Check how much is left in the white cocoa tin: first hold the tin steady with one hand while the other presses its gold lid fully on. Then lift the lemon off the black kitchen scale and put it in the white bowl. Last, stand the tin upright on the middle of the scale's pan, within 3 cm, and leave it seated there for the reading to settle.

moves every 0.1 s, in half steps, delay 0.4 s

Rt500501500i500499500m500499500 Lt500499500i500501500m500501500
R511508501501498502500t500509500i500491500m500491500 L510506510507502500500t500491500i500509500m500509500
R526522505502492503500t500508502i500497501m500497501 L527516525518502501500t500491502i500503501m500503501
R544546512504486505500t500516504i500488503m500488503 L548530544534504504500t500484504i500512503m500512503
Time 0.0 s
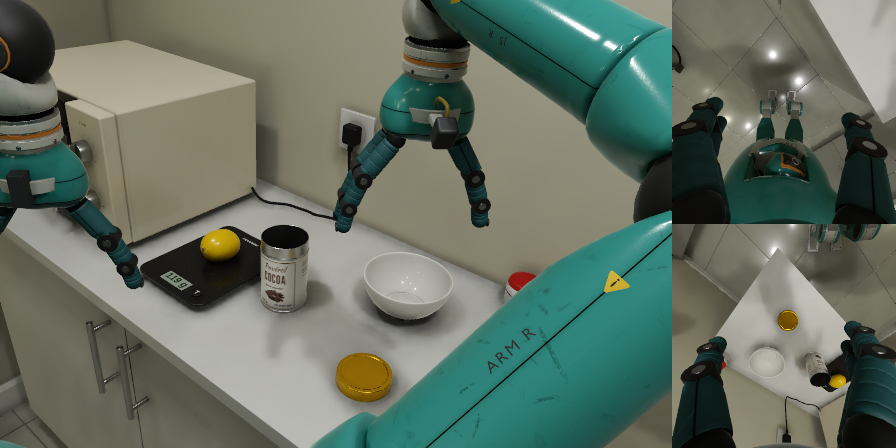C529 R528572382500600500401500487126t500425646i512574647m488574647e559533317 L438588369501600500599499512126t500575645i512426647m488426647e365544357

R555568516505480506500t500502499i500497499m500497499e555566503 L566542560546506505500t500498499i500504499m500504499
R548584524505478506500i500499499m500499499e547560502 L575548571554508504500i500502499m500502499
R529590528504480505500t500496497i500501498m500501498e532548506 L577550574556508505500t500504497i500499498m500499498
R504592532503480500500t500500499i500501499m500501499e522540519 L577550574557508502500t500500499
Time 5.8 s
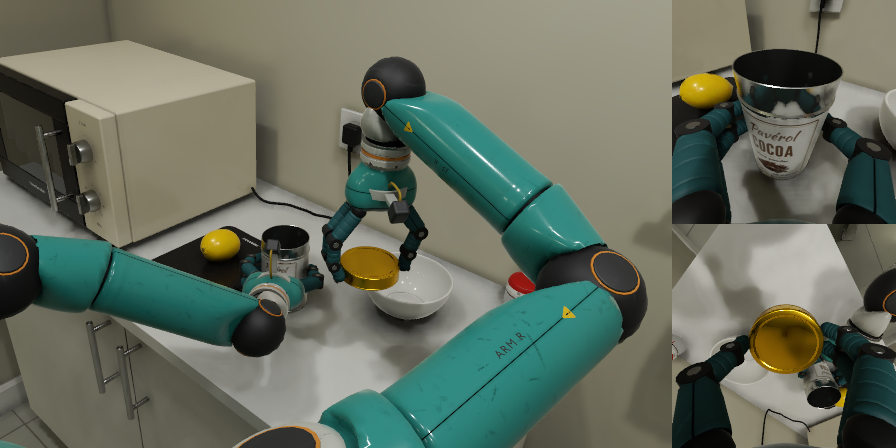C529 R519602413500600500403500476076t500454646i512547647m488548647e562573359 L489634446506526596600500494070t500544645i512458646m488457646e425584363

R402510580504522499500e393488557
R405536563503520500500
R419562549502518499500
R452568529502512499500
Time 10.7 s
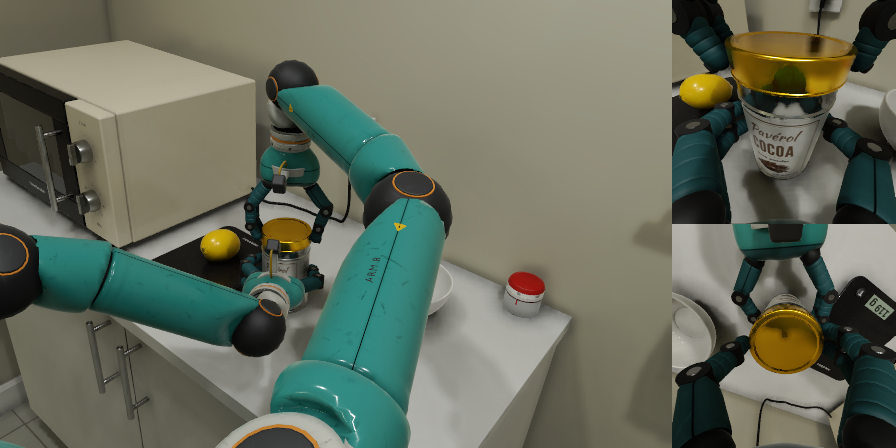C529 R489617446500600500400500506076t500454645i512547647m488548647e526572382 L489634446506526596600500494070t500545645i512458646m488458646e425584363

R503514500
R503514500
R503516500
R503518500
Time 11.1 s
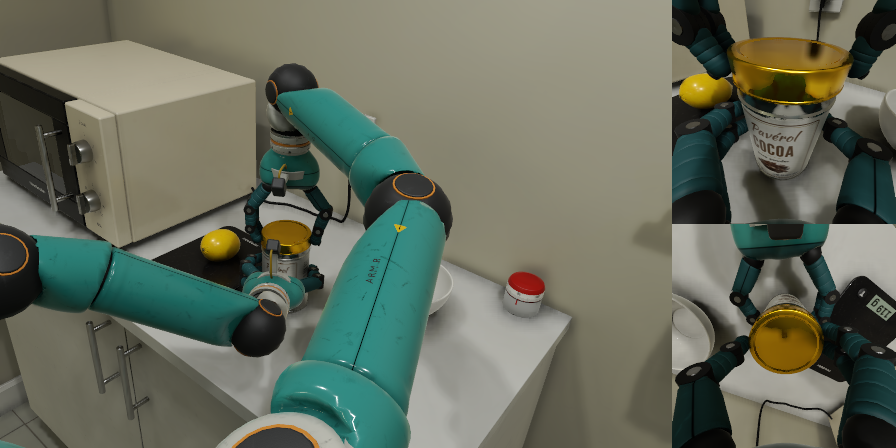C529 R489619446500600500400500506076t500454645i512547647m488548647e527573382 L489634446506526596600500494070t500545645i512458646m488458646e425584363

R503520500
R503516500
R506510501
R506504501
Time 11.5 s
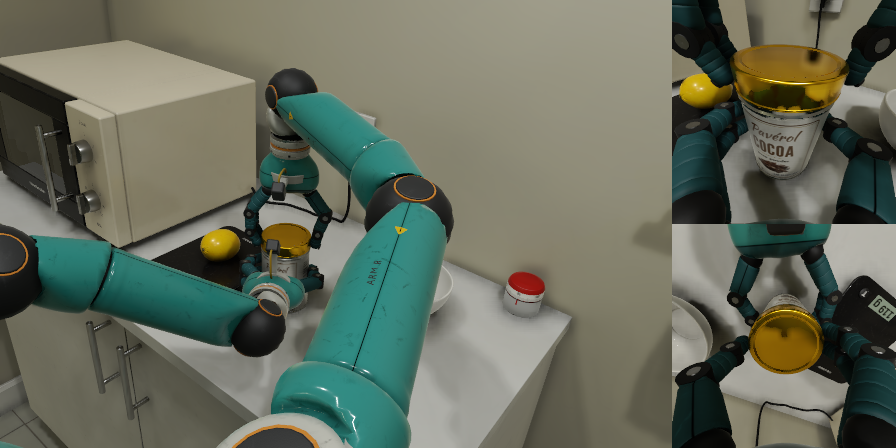C529 R489620446500600501400500506076t500454645i512547647m488548647e527573382 L489634446506526596600500494070t500545645i512458646m488458646e425584363

R503504500
R503504500
hold
hold
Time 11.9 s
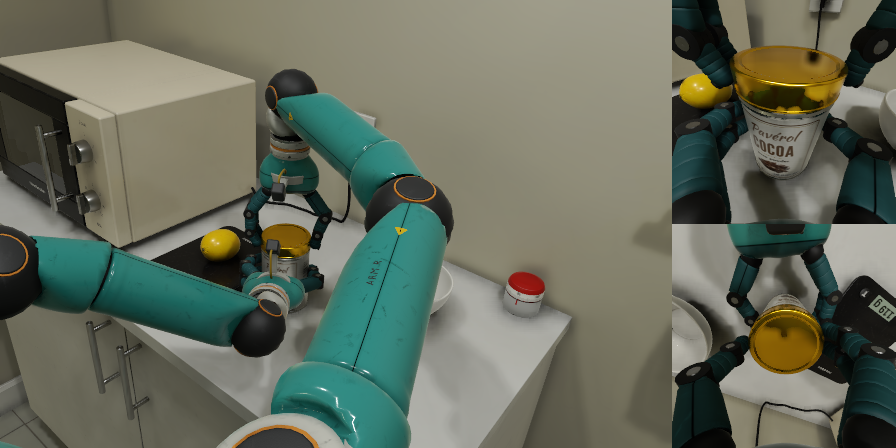C529 R489620446500600500400500506076t500454645i512547647m488548647e527573382 L489634446506526596600500494070t500545645i512458646m488458646e425584363

R500500500500500500500
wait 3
Rt500521498i500482499m500481499
Rt500504500i500497500m500497500
Rt500499500i500501500m500501500
Rt500498500i500502500m500502500
Rt500497500i500503500m500503500
Rt500492500i500506500m500505500
Rt500493500i500506500m500506500
Rt500496500i500502500m500503500
Rm500499500
hold
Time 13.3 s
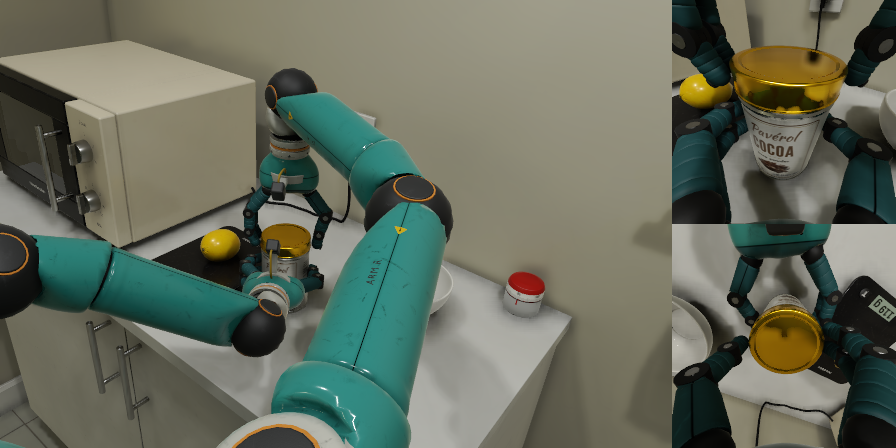C529 R489620446500600500400500506084t500450645i512551647m488552647e527573382 L489634446506526596600500494070t500545645i512458646m488458646e425584363

R498492501t500497500i500502500m500501500
R494468505
R474450512506506501500
R436446529518520504500
R406460542526530505500
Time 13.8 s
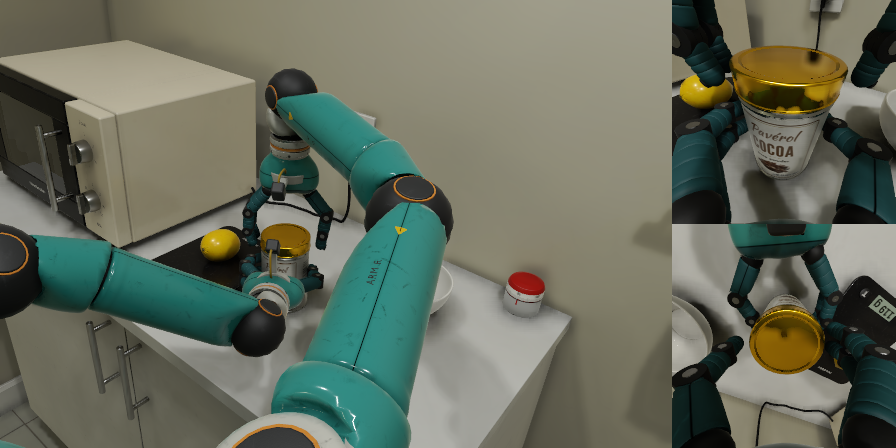C529 R489620446500600500400500506092t500445646i512554647m488554647e527573382 L489634446506526596600500494070t500545645i512458646m488458646e425584363

R388486551531534504500
R393524551532536503500
R417568546531536501500
R447590536527530499500t500506500i500496500m500495500
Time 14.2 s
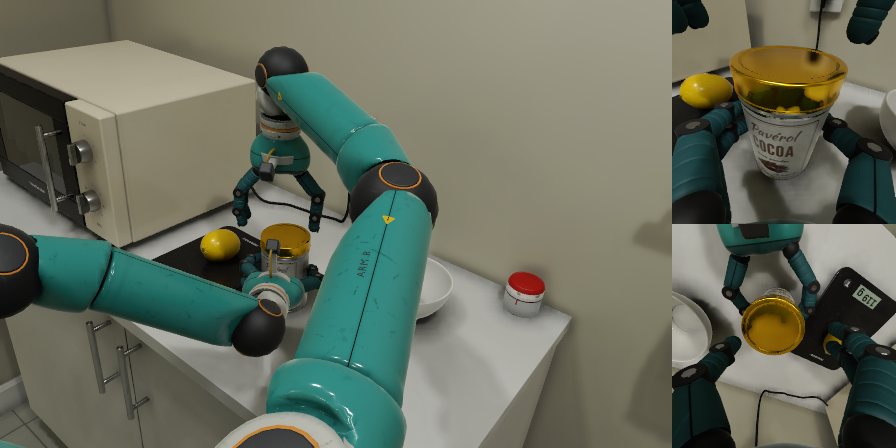C529 R480610451499600509401497516096t500442646i512556647m488556647e517568384 L489634446506526596600500494070t500545645i512458646m488458646e425584363

R476578521517518499500
R494548509i500496500m500495500
R501522502i500496500m500496500
Ri500496500
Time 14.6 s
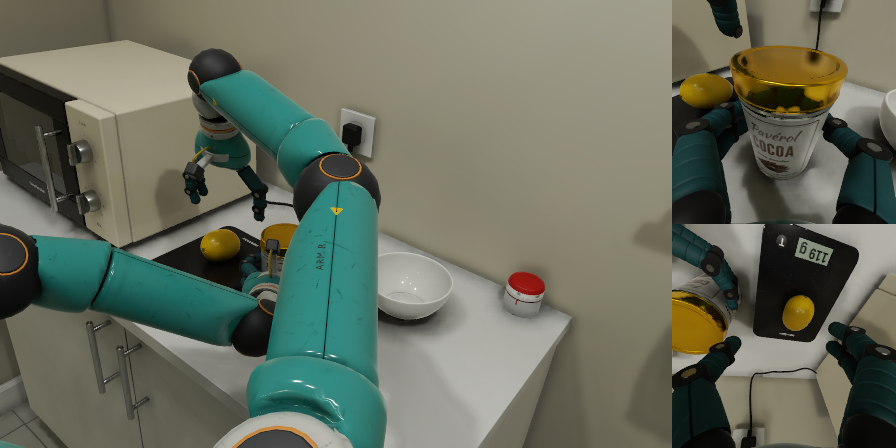C529 R460618461502595530408490539096t500443646i512556647m488556647e506573386 L489634446506526596600500494070t500545645i512458646m488458646e425584363

Rt500501500
Rt500502500i500497500m500496500
R498506501t500504500i500497500m500497500
R494518505501500502500t500502500i500498500m500498500
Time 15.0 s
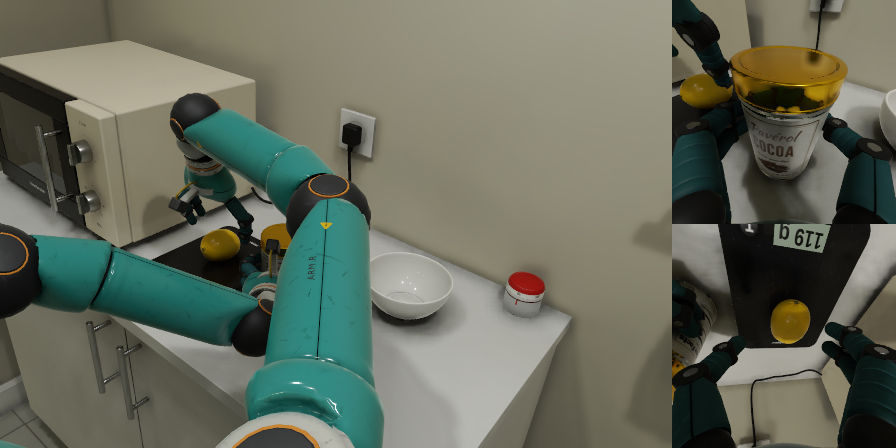C529 R458626463504593535410488543085t500448646i512551647m488550647e506577386 L489634446506526596600500494070t500545645i512458646m488458646e425584363

R491534512t500506500i500495500m500495500
R496550518t500503500i500496500m500497500
R499556521t500503500i500495500m500495500
R499544516t500502500i500496500
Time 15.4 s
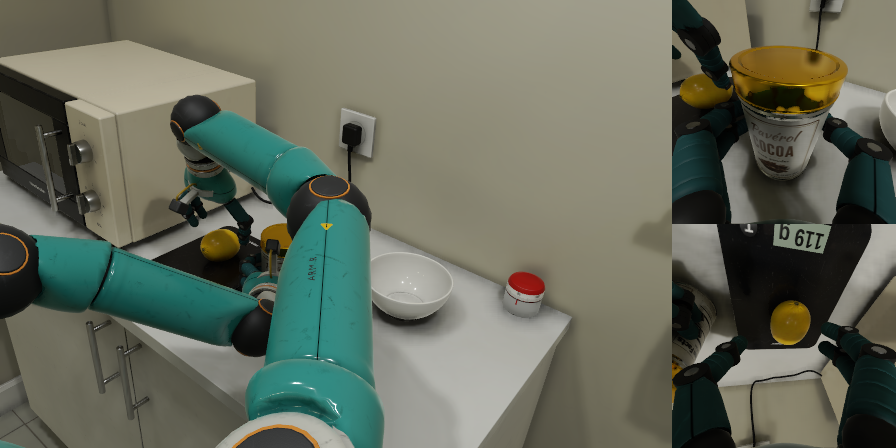C529 R457628463503593536410487542079t500451645i512548647m488547647e506577387 L489634446506526596600500494070t500545645i512458646m488458646e425584363

R500524510t500503500
Rt500503500
Rt500504500i500497500m500497500
Rt500501500i500498500m500498500
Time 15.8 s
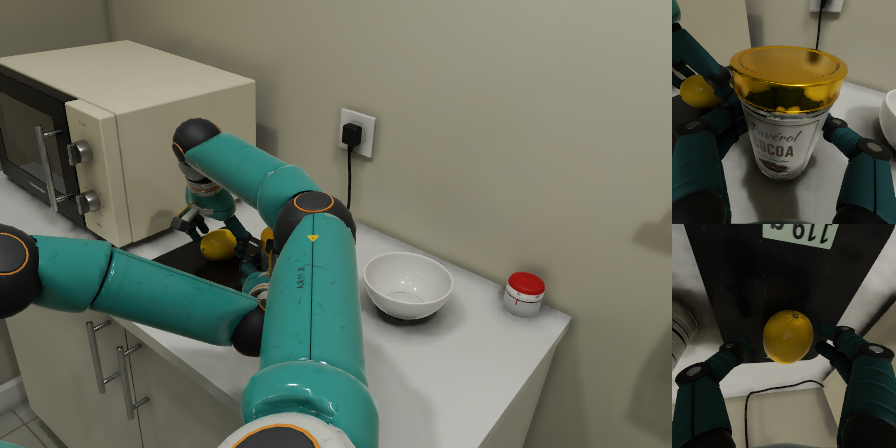C529 R457638467503593536410487542071t500455645i512543647m488542647e501583387 L489634446506526596600500494070t500545645i512458646m488458646e425584363

R500500500t500505500i500495500m500495500
Rt500505500i500495500m500495500
Rt500505500i500495500m500495500
Rt500505500i500495500m500495500
Rt500505500i500495500m500495500
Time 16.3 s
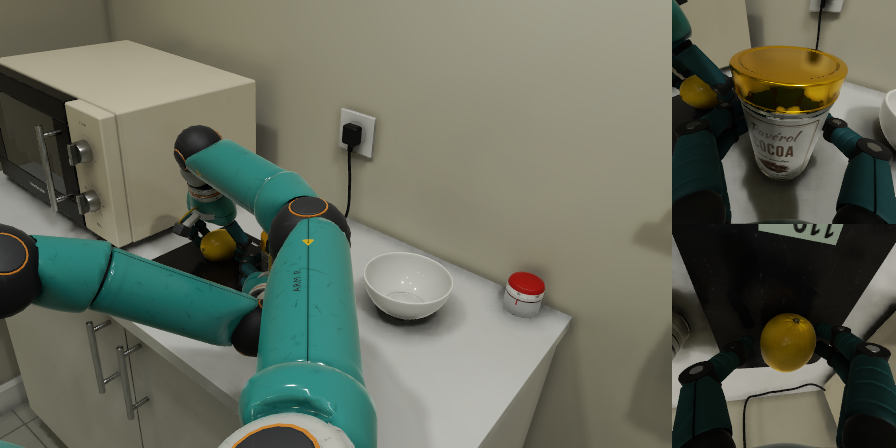C529 R457639467503593536410487542063t500459646i512539647m488539647e501584387 L489634446506526596600500494070t500545645i512458646m488458646e425584363

Rt500505500i500495500m500499500
Rt500502500i500498500m500498500
Rt500508499i500494499m500494499
Rt500513497i500489498m500489498
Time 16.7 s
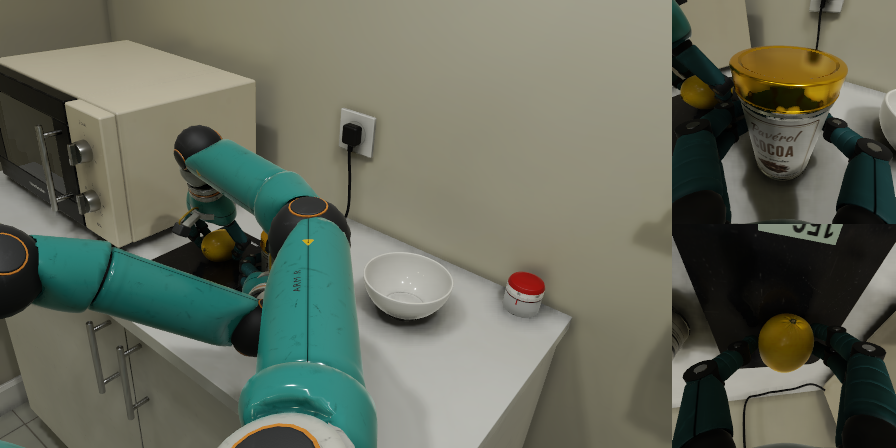C529 R457639467503593536410487542053t500465646i512534647m488534647e501584387 L489634446506526596600500494070t500545645i512458646m488458646e425584363

Rt500516496i500488497m500487497
Rt500516496i500486497m500486497
Rt500516496
hold
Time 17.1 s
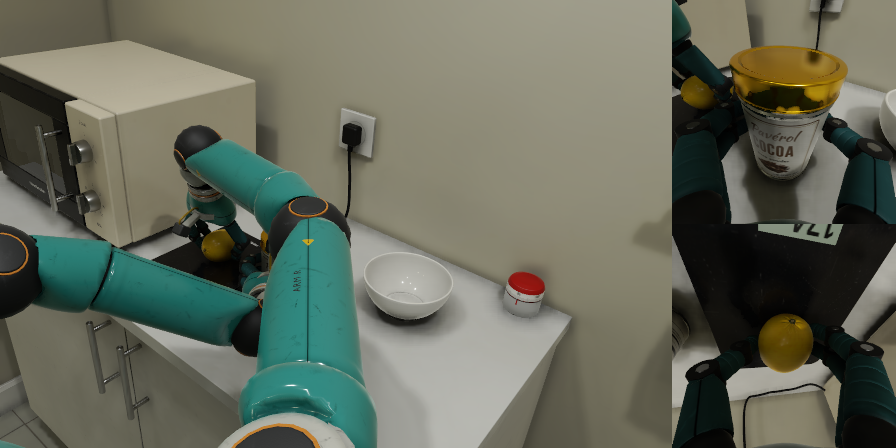C529 R457640467503593536410487542050t500466646i512533647m488533647e501584387 L489634446506526596600500494070t500545645i512458646m488458646e425584363

Ri500488498m500488498
R500498500
R503478500
R506452501500502500500
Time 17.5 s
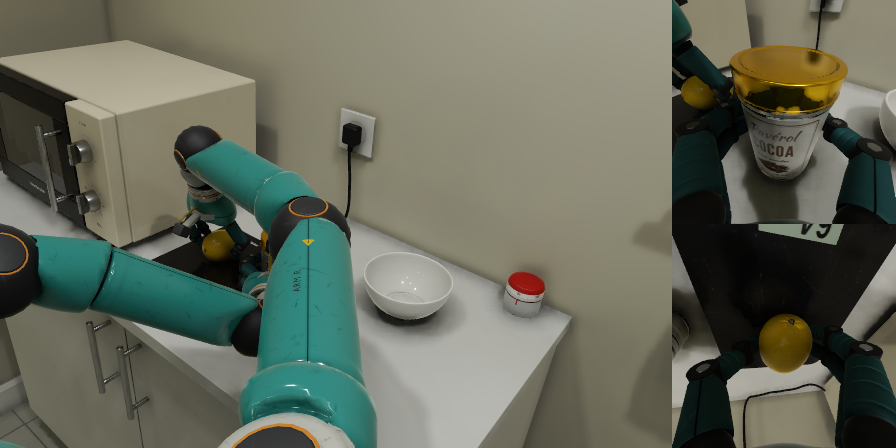C529 R457640467503593536410487542047t500467645i512531646m488532646e501584387 L489634446506526596600500494070t500545645i512458646m488458646e425584363

R518422504498506501500
R536404508497510500500
R563408517496514501500
R587432522496518501500
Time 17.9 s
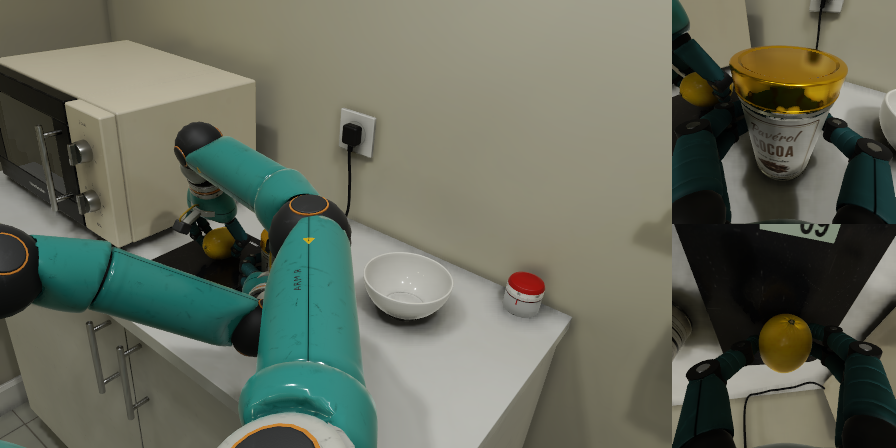C529 R457635468503593536411487543047t500468645i512531647m488532646e501582387 L489634446506526596600500494070t500545645i512458646m488458646e425584363

R605460525496520501500
R612480525496518501500
R616494517496518501500
R619498507496518501500
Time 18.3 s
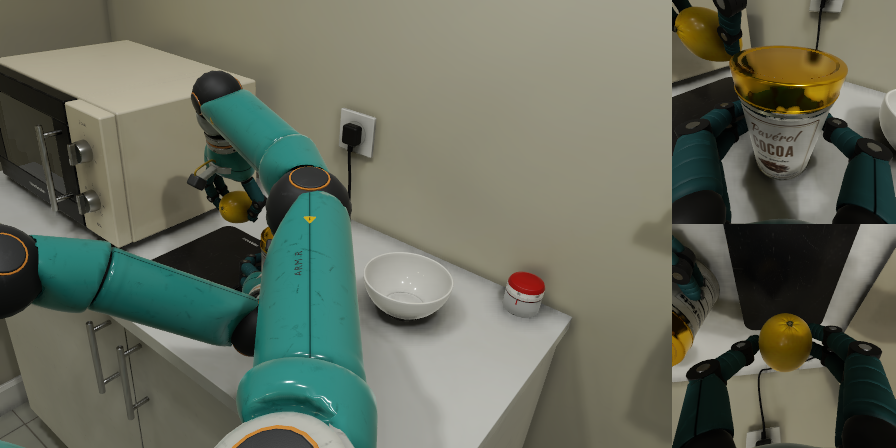C529 R470617471506594533416488552046t500468645i512531647m488532646e501573386 L489634446506526596600500494070t500545645i512458646m488458646e425584363

R608500493496516501500
R587498482496514501500
R578498473497514500500
R580498459497514500500
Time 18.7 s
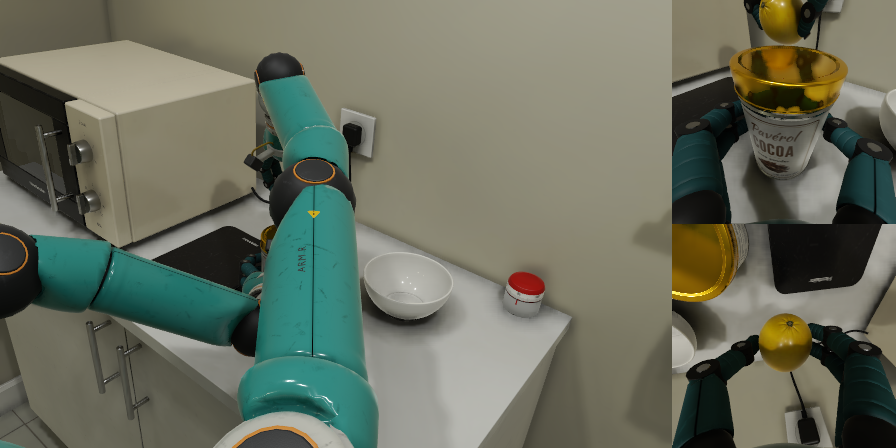C529 R495614475509595528424489564046t500468645i512531647m488532646e503572386 L489634446506526596600500494070t500545645i512458646m488458646e425584363

R588500440496516501500
R591500425494518502500
R585502417494518502500
R580514416495516504500
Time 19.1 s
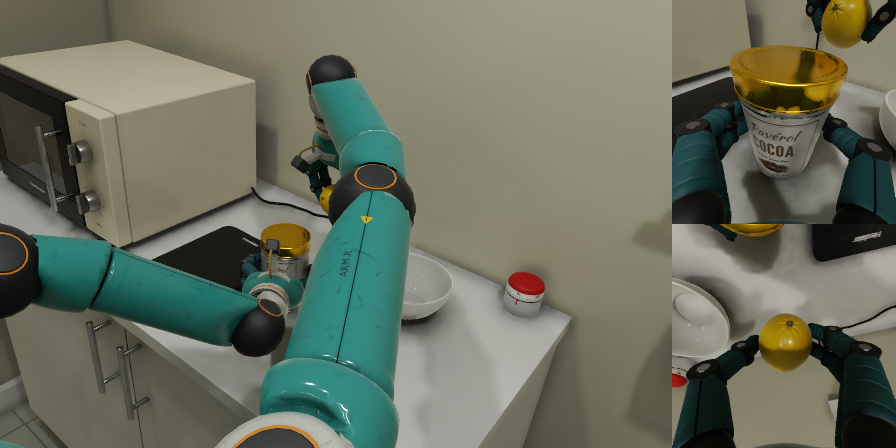C529 R513614469512596525431490571046t500468645i512531647m488532646e524572383 L489634446506526596600500494070t500545645i512458646m488458646e425584363

R578530418495514504500
R555538440497510502500
R527538472
R505526494
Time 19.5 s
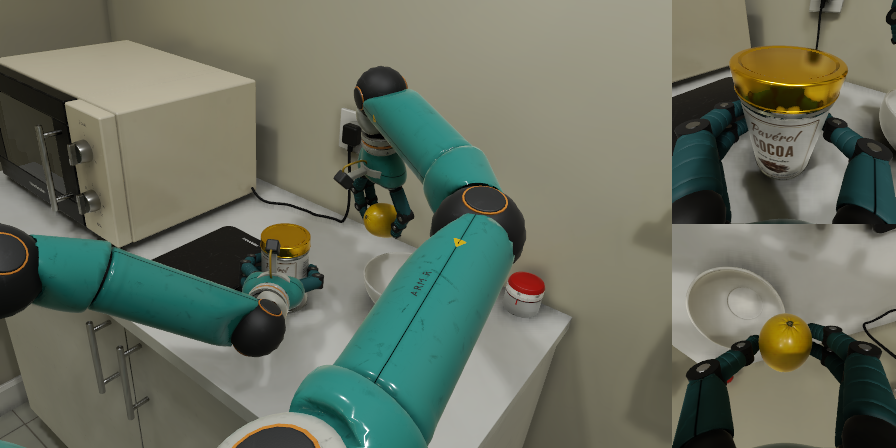C529 R532616452514597520441491580046t500468645i512531647m488532646e549571371 L489634446506526596600500494070t500545645i512458646m488458646e425584363

R502512499
hold
hold
R497510502e500510503
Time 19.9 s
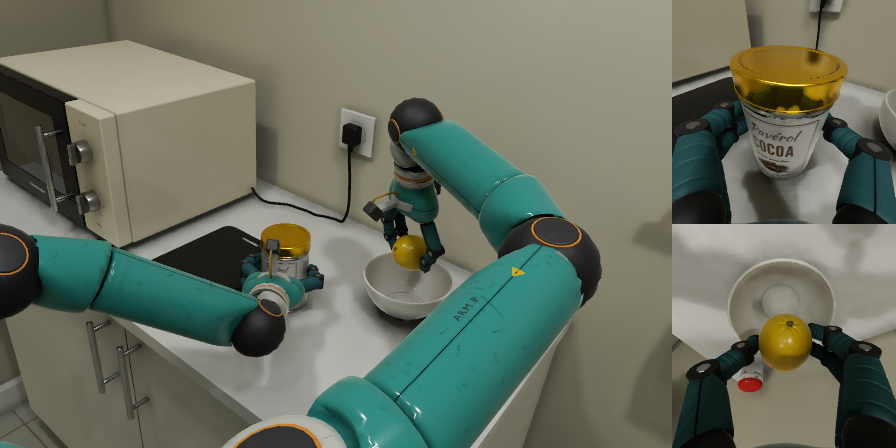C529 R540623444513597519444492583046t500468645i512531647m488532646e558573363 L489634446506526596600500494070t500545645i512458646m488458646e425584363

R497524502e500536507 Le500500500
R497542502499500498500e502564509 Le500500500
R500552503e502572506
R501552502e501560504
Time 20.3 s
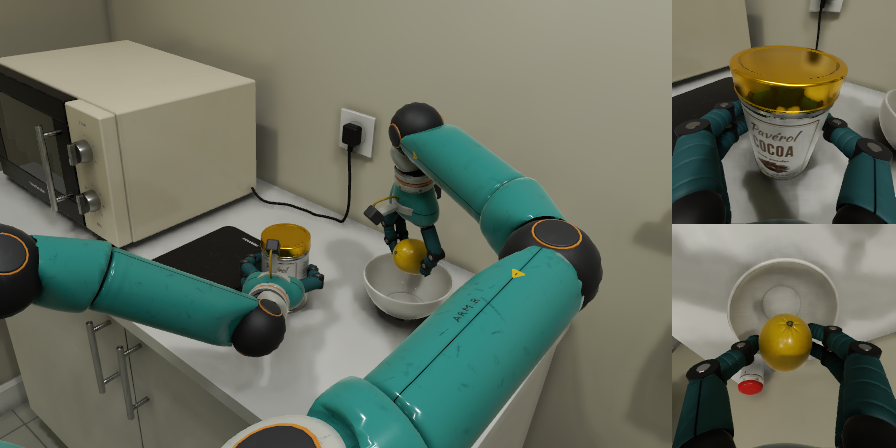C529 R540624444513597518444492583046t500468645i512531647m488532646e558574363 L489634446506526596600500494070t500545645i512458646m488458646e425584363

R502548499e503548498
R500538500e500536500
R500532500e498530501
R500520500
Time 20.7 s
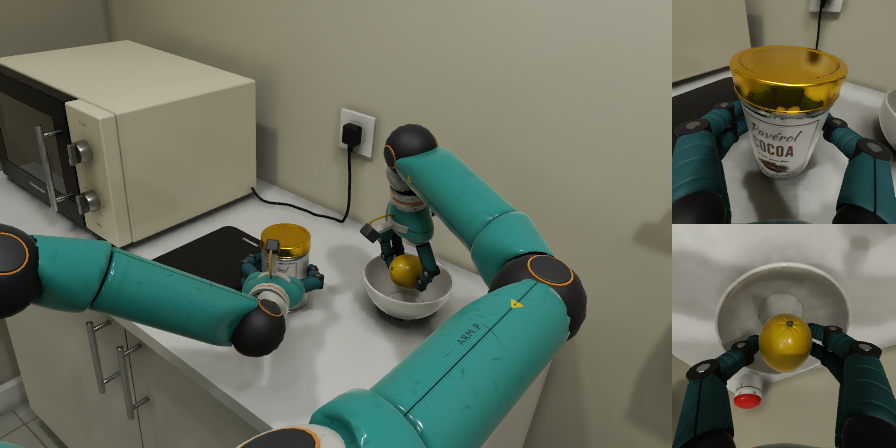C529 R539635445514597518444493583046t500468645i512531647m488532646e559587365 L489634446506526596600500494070t500545645i512458646m488458646e425584363

R500514500t500512497i500492498m500491498
Rt500504500i500497500m500497500
Rt500499500i500501500m500501500
Rt500498500i500502500m500502500
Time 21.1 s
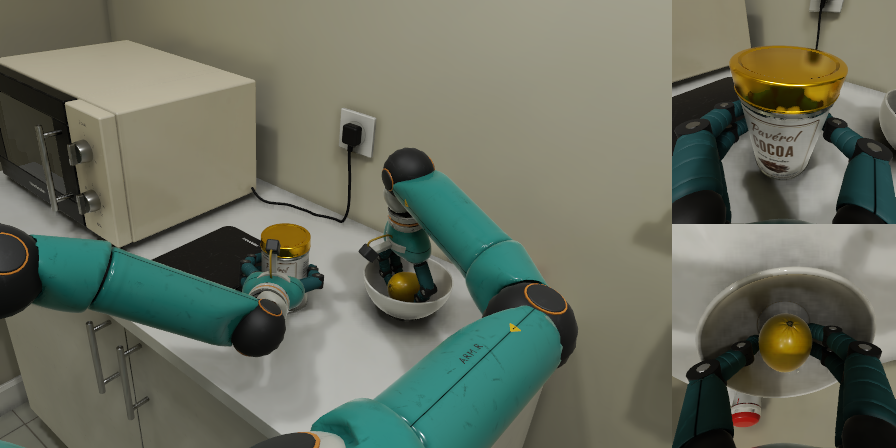C529 R540641445513597518444493583046t500468645i512531647m488532646e559594365 L489634446506526596600500494070t500545645i512458646m488458646e425584363

Rt500497500i500503500m500503500
R500504500t500496500i500504500m500504500
Rt500496500i500505500m500504500
hold
